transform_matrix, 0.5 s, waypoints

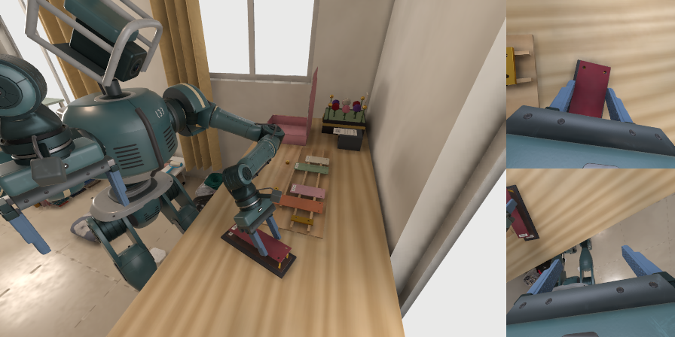R 321 -241 304, 0 0 -100, 0 -100 0, 110. L 492 58 52, 51 -4 -86, -6 -100 1, 57. Base. Camera 699 -300 563, -49 68 -54, 82 57 -3
right matrix: 1.000 0.000 0.000 0.321 0.000 -1.000 0.000 -0.241 0.000 0.000 -1.000 0.304; gripper: 0.110
left matrix: 0.858 -0.061 0.509 0.492 -0.049 -0.998 -0.037 0.058 0.511 0.006 -0.860 0.052; gripper: 0.057
base: 0.000 0.000 0.000

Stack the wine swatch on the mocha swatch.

left matrix: 0.858 -0.059 0.510 0.497 -0.047 -0.998 -0.035 0.058 0.511 0.006 -0.859 0.047; gripper: 0.050
base: 0.000 0.000 -0.001
